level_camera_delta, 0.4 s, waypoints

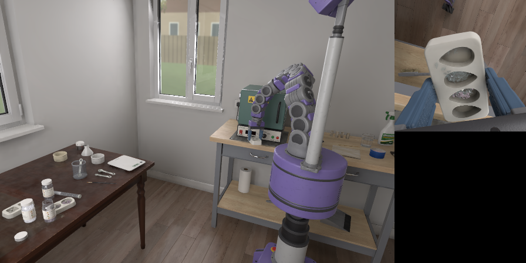R 416 580 1624, -1 100 -1, -99 -1 -10, 67. Base. Camera 820, 1 32 95, 100 -4 0

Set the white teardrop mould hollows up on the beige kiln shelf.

R499499499500500500490 B408556364
